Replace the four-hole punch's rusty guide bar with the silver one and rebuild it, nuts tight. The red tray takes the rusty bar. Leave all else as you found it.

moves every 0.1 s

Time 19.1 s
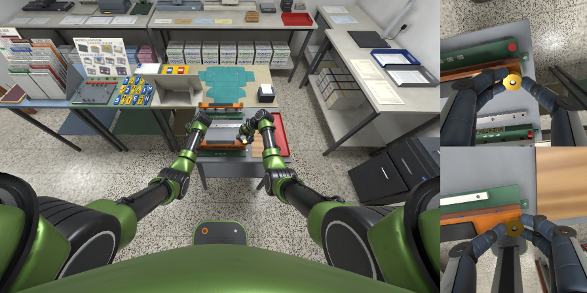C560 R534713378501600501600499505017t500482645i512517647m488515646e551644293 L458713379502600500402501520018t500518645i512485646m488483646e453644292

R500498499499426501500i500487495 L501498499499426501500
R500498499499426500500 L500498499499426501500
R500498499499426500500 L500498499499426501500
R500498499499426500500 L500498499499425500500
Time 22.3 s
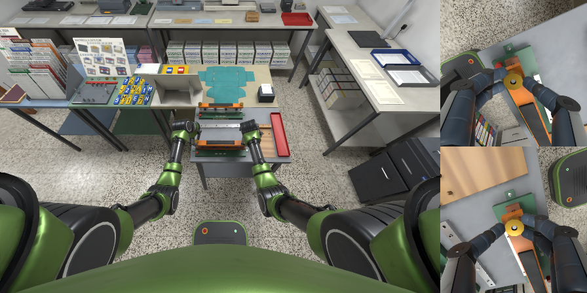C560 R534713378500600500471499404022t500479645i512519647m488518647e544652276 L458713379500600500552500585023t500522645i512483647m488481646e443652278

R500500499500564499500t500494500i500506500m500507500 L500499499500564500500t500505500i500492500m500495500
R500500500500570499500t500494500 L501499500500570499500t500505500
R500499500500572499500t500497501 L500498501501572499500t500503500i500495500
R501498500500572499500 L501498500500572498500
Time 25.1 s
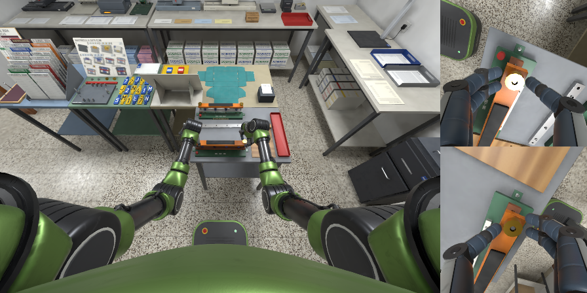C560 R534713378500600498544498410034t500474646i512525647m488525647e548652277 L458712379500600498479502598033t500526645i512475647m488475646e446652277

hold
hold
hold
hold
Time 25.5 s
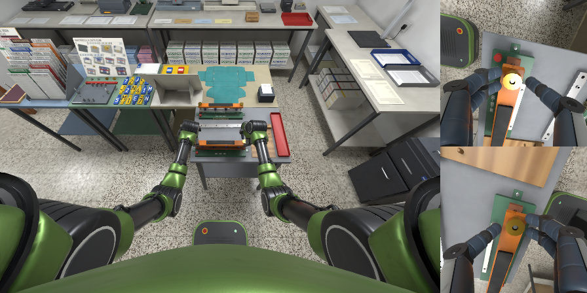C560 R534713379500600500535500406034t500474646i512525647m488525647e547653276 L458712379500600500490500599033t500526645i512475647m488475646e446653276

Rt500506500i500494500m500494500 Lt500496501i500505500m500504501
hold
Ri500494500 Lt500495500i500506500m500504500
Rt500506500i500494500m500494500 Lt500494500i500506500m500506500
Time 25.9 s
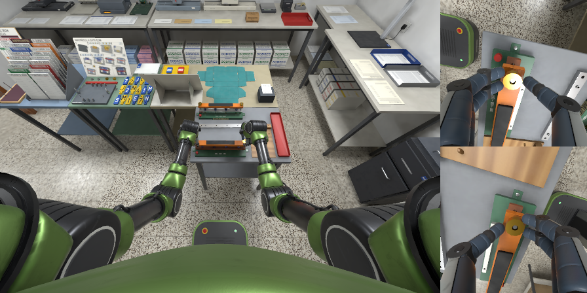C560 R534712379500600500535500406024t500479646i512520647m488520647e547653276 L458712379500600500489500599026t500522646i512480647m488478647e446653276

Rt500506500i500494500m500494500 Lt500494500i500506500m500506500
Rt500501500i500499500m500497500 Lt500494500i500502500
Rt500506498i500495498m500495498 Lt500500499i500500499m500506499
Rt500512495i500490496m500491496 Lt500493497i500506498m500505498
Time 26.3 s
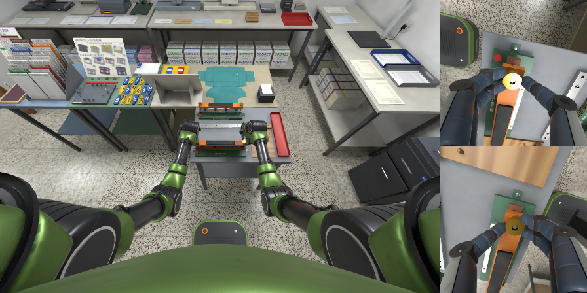C560 R534712379500600500535500406020t500481646i512518647m488518647e547653276 L458712379500600500489500599021t500520646i512481647m488483647e446653276

Rt500517492i500486494m500487494 Lt500487494i500511496m500508496
Ri500487495 Lt500486495m500508497
R500499499500490500500t500516493i500486495m500487495 L500499498500490500500m500508497
R500499498500469500500 L500499498500469500500t500488496
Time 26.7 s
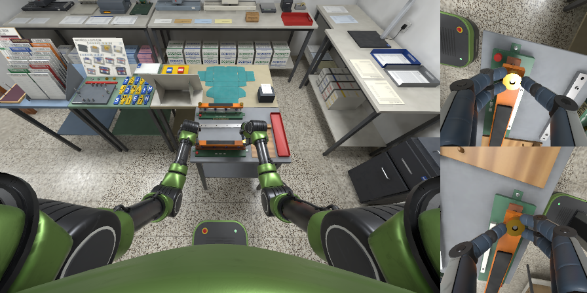C560 R534713378501600500540500408018t500482645i512517647m488517646e548653276 L458712379500600500485500599018t500518645i512482647m488483646e446653276

R500499498500449500500t500516494 L500499498500449500500i500510497
R500499498500435500500 L500499498500435501500t500486495i500511496m500509497
R501499498500429501500 L500499498500428501500t500484494i500512496m500510496
R501499499500426502500 L500499498500426501500t500483493i500513495m500511496
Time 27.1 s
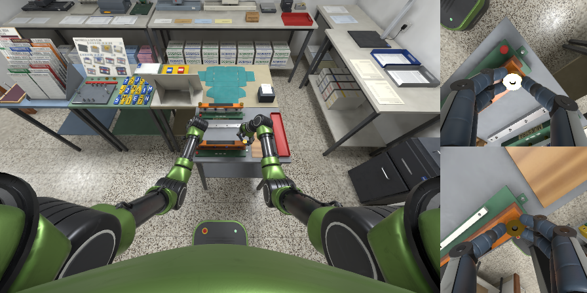C560 R534713378502600500589498454018t500482645i512517647m488517646e550650282 L458713379501600500425501566018t500518645i512483646m488484646e450650282

R501499499500425502500 L500499498500425501500
R500498499500425502500 L500499498500425502500
R501498499500426501500 L500498498499425502500m500511496
R501498499499426501500 L501498498499425501500
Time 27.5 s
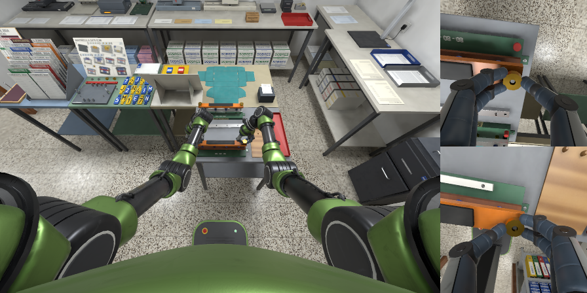C560 R534713378501600501594499535018t500482645i512517646m488517646e551642297 L458713379501600501401501489017t500518645i512483646m488484646e454641296

R501498499499426500500 L501498499499426501500
R500498499499425500500 L501498499499426501500
R500498500499425500500 L501498499498426500500
R500498500498425500500 L501498499499425500500
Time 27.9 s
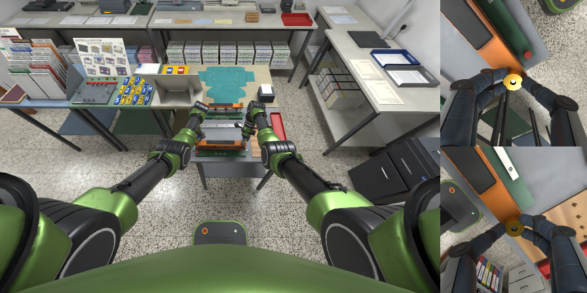C560 R534713379500600502538499593018t500481645i512516646m488517646e547629311 L458713380500600501440501420017t500519645i512484646m488485646e454628312

R500498499499425499500 L500498499499425500500
R500498499499425499500i500489496 L501498499499425500500
R500498499500425499500 L501498499499425499500
R500498499500426499500 L500498499500425499500
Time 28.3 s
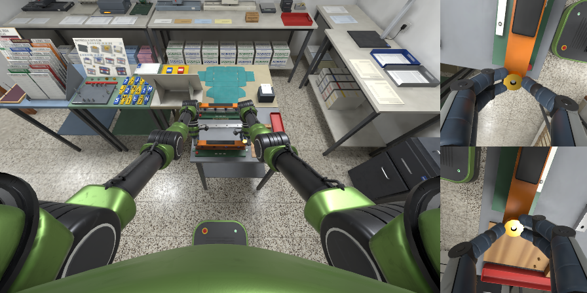C560 R534713378499600501457499590018t500481645i512515646m488516646e540623315 L458713379499600500519501402017t500519645i512484646m488485646e448622317

R500499499500426499500 L500498499500425498500
R500499499500426499500 L500498499500425498500
R500499499500425498500 L500498499500425498500
R500498499501425498500 L500498499500425499500
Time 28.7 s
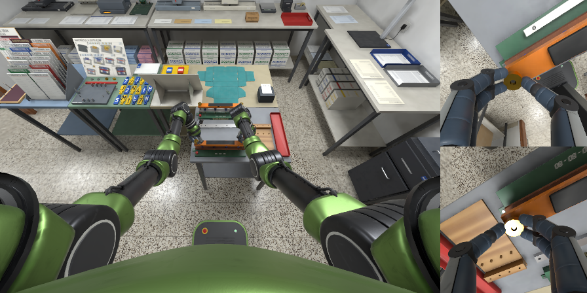C560 R534713378498600499405499530018t500481645i512516646m488516646e537635303 L458713379499600500585501448017t500519645i512484646m488485646e442635306

R500498499501425498500 L500498500500425499500
R500499499501425499500 L500498500501425499500
R500499499501425499500 L500498499501425499500
R499499499502425499500 L500498499502426499500
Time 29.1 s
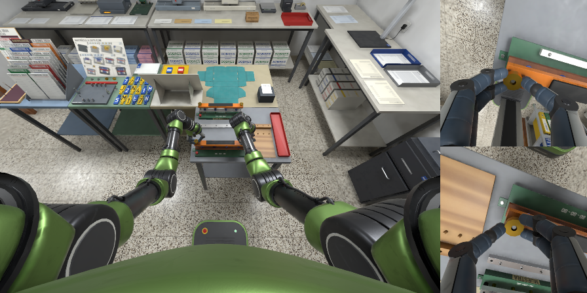C560 R534712378499600498413498450018t500481645i512516646m488516646e539646288 L458712379499600499596502528017t500519645i512484646m488485646e440646290

R499499499502426500500m500489497 L500498499502426499500
R499499499502427500500 L499498499502427500500
R500498499502434500500 L500498499502434499500
R500498500503455500500 L500498500502455499500
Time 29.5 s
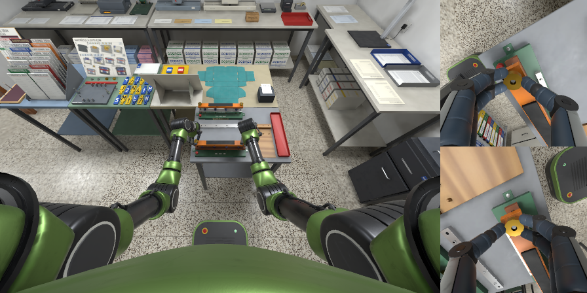C560 R534712378500600498474498404018t500481645i512516647m488516647e543652277 L458712379500600499549501587017t500519645i512484646m488485646e442652278

R500498500503476500500 L500498499502476499500
hold
hold
hold
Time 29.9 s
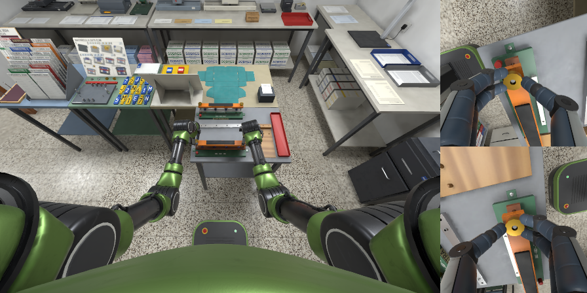C560 R534712378500600500487500401018t500482645i512517647m488517647e545653275 L458712379501600500537500593017t500518645i512484646m488484646e443653276

R500499499500501500500t500515494m500489496 L500498499500501501500t500485495i500511497m500509497
R500499499500503500500t500507497i500494498m500495498 L500498499500503500500t500493498i500505499m500504499
R500499499500508500500t500499500i500501500m500501500 L500499499500508500500t500501500i500499500m500499500
R500499499500516500500t500498500i500502500m500501500 L500499499500516500500t500502500i500499500m500498500
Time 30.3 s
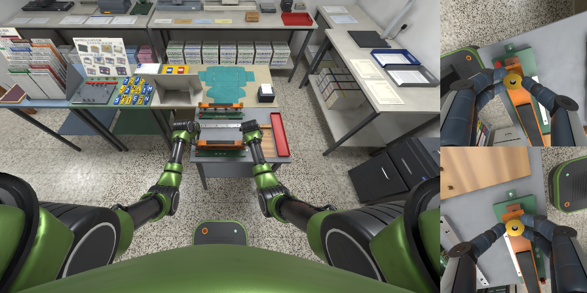C560 R534712379500600500482500402021t500480645i512518647m488518647e545653276 L458712379500600500542500591020t500520645i512482647m488483647e443653277

R500499498500533500500t500497500i500503500m500502500 L500499498500533500500t500503500i500498500m500497500
R500500498500551500500t500496500i500504500m500503500 L500499498500551500500t500504500i500497500m500496500
R500500499500564500500t500494500i500506500m500507500 L500499499500564500500t500506500i500494500m500493500
R500499500500570499500 L500499500500570499500t500506500
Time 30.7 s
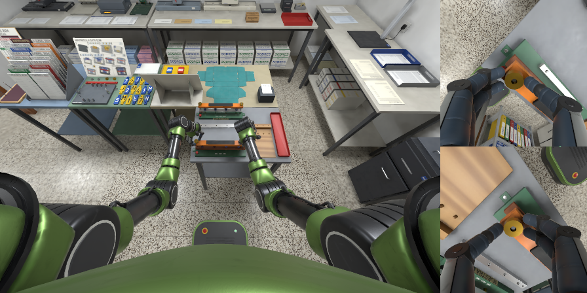C560 R534713378499600499433499426030t500475645i512523647m488523647e542651280 L458712379499600499583502556030t500525646i512478647m488478646e442651282

R500498500500572499500t500498500m500504499 L500499500501572499500t500504500
R501498500500573499500 L501498500500573498500t500501500
R501498499500573499500 L501498499500573498500t500499500
R501498498500572499500 L501497498499572499500
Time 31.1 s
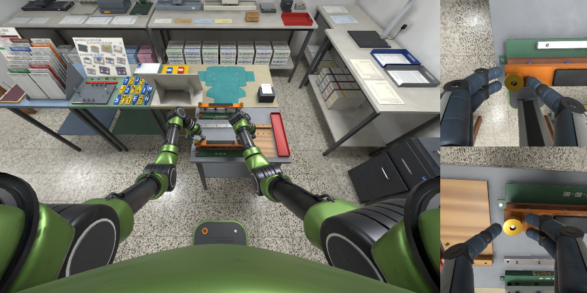C560 R534713378499600501400499497034t500474645i512525647m488525646e538643292 L458713379499600501598501478034t500527646i512475647m488475646e441643295

R501498497499572499500 L501498497499572499500
R501498497499572499500 L501498497499572500500
R501498497498572500500 L501498497499572500500
R502498497498572500500 L501497497499572500500
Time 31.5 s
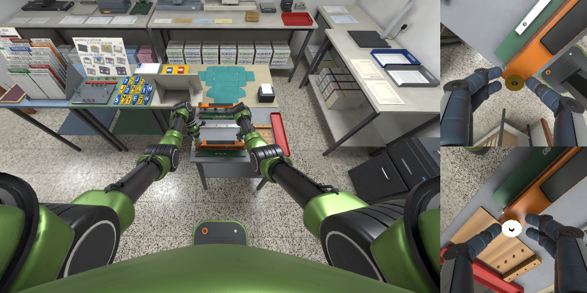C560 R534713378500600501428499570034t500474645i512525647m488525646e537631307 L458713379500600501552501415034t500526646i512475647m488475646e444631309

R501497497499573501500 L501497497499572501500
R501497496499573501500 L500497497499573501500
R501497496499573501500 L500497496499573501500
R500497496499573501500 L500497496500573501500
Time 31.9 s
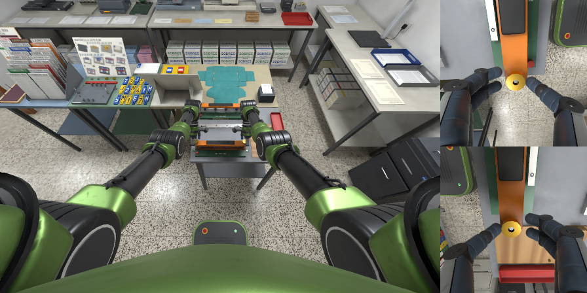C560 R534713378501600501501499600034t500474645i512525647m488525646e541622315 L458713379501600500474500403034t500526646i512475647m488475646e450621317

R500497496500573501500 L500498495500573501500
R499498496500572501500 L499498496500572501500
R499498496500572502500 L498498497501572501500
R499498497500572502500 L498498498501572501500
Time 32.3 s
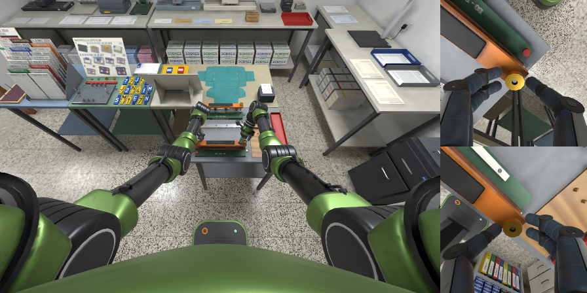C560 R534712378502600500573499568034t500474645i512525647m488525646e548632308 L458712379502600500412501452034t500526646i512475647m488475646e454632307

R499499498501573502500 L498499498501573502500
R499499499501573501500 L499499498501573502500
R499499498501573501500 L499499498502573501500
R499498499501573501500 L499499499502573500500
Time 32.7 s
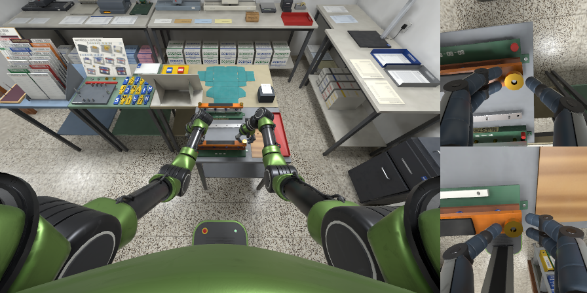C560 R534713378502600499600498494034t500474645i512525647m488525646e550644293 L458712379501600499405501531034t500526646i512475647m488475646e453644292

R499498499502572501500 L499499499502573500500
R499498499502572501500 L499499500502572500500
R499499499502571500500 L499499500502571500500
R499499500502568500500 L499499501502568500500
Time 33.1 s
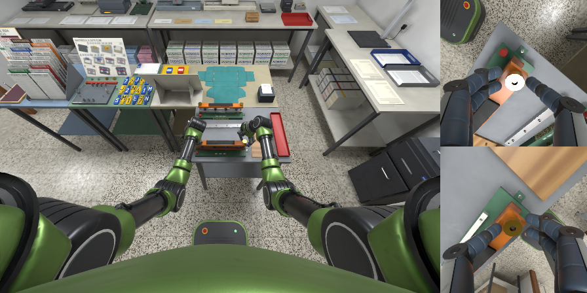C560 R534712378501600498565498424034t500474645i512525647m488525646e549651280 L458712379500600498456502590034t500526646i512475647m488475646e448651280

R499498501503550500500 L499498501503550499500
R498498501503529500500 L499498502503529499500
hold
hold
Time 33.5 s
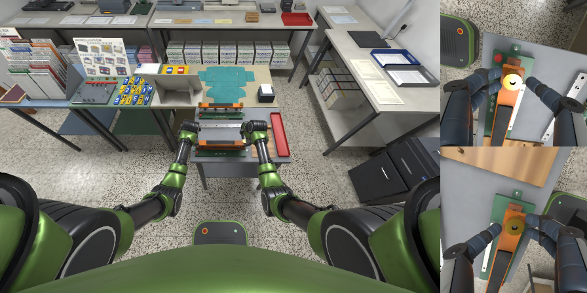C560 R534712379500600500535500406034t500474645i512525647m488525646e548653276 L458712379500600500489500599034t500526646i512475647m488475646e446653276

L501499499
hold
Rt500505500i500494500m500496500 Lt500495500i500506500m500505500
hold
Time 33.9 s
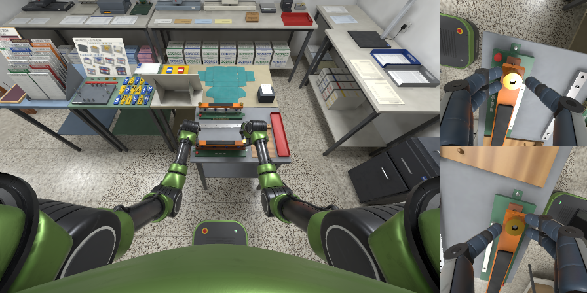C560 R534712379500600500535500406030t500476645i512523647m488524646e547653275 L458712379500600500490500599030t500524646i512477647m488477646e446653276

Rm500496500 Lt500495500
Rt500505500i500494499m500496500 Lt500495500i500506500m500505500
Rt500505500i500494499m500496500 Lt500495500i500506500m500505500
Ri500499499m500496500 Lt500495500i500506500
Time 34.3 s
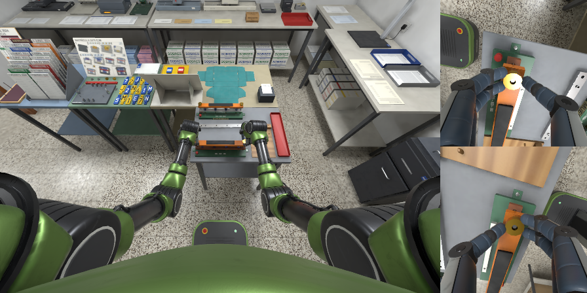C560 R534712379500600500535500406021t500481646i512518647m488519646e547653275 L458712379500600500489500599020t500520646i512483647m488482647e446653276

Rt500499500m500496500 Lt500498499i500503499m500501499
Rt500499500m500496500 Lt500492497i500507497m500506498
Rt500504499i500497500m500499500 Lt500486494i500511495m500510496
Rt500511496i500492498m500494498 Lt500484493i500513495m500512496
Rt500513495i500490497m500492497 Lt500484493i500513495m500512496
hold
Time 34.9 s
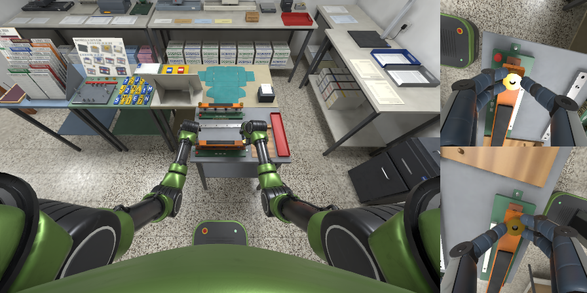C560 R534712378500600500535500406018t500483645i512518646m488517646e547653275 L458712379500600500489500599017t500518645i512484647m488483646e446653276

R501499499500490500500t500511496i500490497m500492497 L500499498500490500500t500485494
R501499498500469500500 L500499498500469500500
R501499498500449500500t500511496m500491497 L500499498500449500500
R500499498500435500500t500513495i500489496 L500499498500435500500
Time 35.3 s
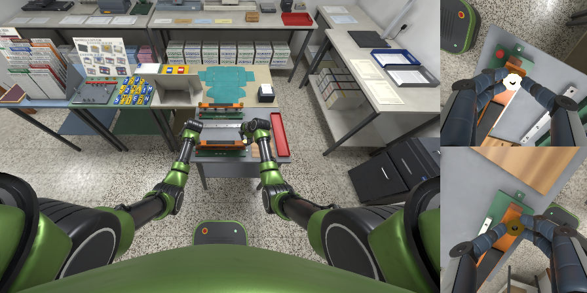C560 R534712378501600499564499423017t500482645i512517646m488516646e549652277 L458712379501600499456501590017t500518645i512485646m488484646e447652278

R500499499500429501500t500515494i500488496m500490496 L500499498500429501500
R500499499500426501500t500516494m500490496 L500499498500426501500
R501499499500425502500 L500499498500425502500
R501499499500425502500 L500498498500425502500
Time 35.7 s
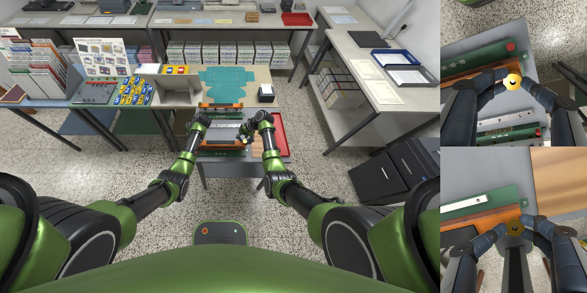C560 R534712378502600500600499494017t500483645i512517646m488516646e551646289 L458712379501600500405501530017t500518645i512485646m488484646e452646289

R501499499499425501500 L500498499499425502500
R501498500499425501500 L500498499499426501500
R501498500499425501500 L500498499499426501500
R500498500499426501500 L501498499499426501500
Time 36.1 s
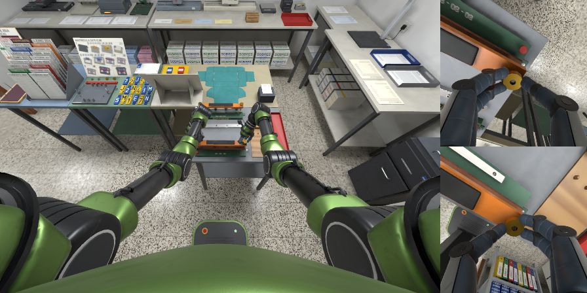C560 R534712379500600501572499570017t500482645i512516646m488516646e549635305 L458712379500600501413501450016t500518645i512485646m488484646e455635304

R500498500499426500500 L501498499498425500500
R500498500499426500500 L501498499498425500500
R500498500499425500500 L500498498499425499500
R500498500499425500500 L500498498499425499500
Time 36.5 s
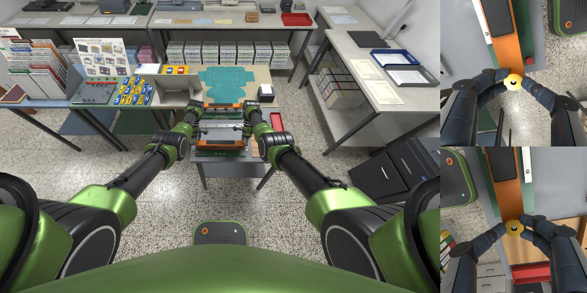C560 R534712379499600501498499600017t500482645i512516646m488515645e543623316 L458712379499600501478501402016t500519645i512485646m488485646e452622317

R500498500500425499500 L500498498499425499500
R500498499500425499500 L500498499499426499500
R500499499501425499500 L501498499499426499500
R500499499500425499500i500489496m500492498 L501498499500426499500
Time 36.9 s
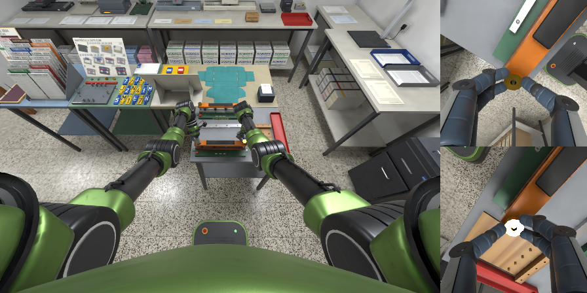C560 R534712378498600500432499573017t500482645i512516646m488515645e538628310 L458712379498600500548501412016t500519645i512485646m488484646e445628312

R499499499501425499500 L500498499500425498500
R499499499501425498500 L500498499501425498500
R499499499501425498500 L500498499501425498500
R499499499501425499500 L500498499501425499500
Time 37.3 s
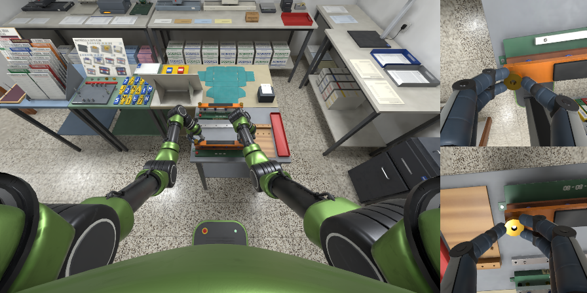C560 R534712378499600499401499489017t500482645i512516646m488516646e537641295 L458712379499600499599501487016t500519645i512485646m488484646e441641298

R499499499501425499500 L500498499501426499500
R499499499501425499500 L500499499501426499500
R499499499502426499500 L500499499501426499500
R499499499502427500500 L500499499502427499500
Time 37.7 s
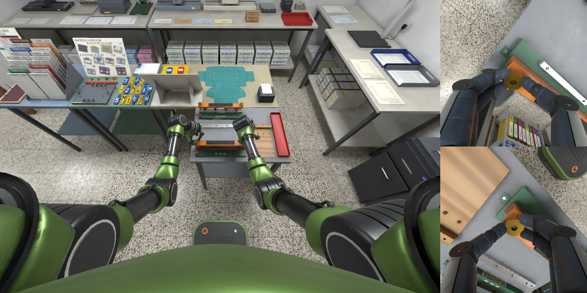C560 R534712378500600498441498419017t500482645i512516646m488516646e541650282 L458712379499600498577502564016t500519645i512485646m488484646e441650283

R500499499502434500500 L500498499502435500500
R500498499502455500500 L500498499502456500500
R500499500502476500500 L500498500502477500500
hold
